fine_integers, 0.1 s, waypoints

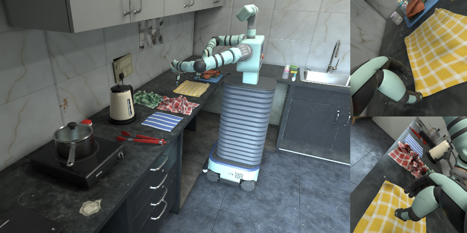R 365 88 946, -1 -1 -100, 27 96 -1, 36, tips 12 15 105, 18 64 105, 3 64 106. L 529 190 903, 0 0 -100, -27 96 0, 36, tips 13 -15 105, 18 -63 105, 4 -64 105. Base. Camera -186 2037 1597, 33 -83 -45, -93 -38 2
36502,8762,94637,-4286,-31073,110,3650,1248,1475,10460,1813,6355,10540,327,6415,10571,52852,19015,90262,4265,-31117,22,3605,1259,-1484,10479,1756,-6335,10531,360,-6364,10543,0,0,0

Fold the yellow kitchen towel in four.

36468,14147,92637,-2864,-31270,-52,3585,1261,1489,10461,1810,6323,10538,331,6374,10565,53040,18552,88762,4750,-31044,-67,3565,1288,-1618,10483,1752,-6233,10522,363,-6295,10536,-28,-40,1
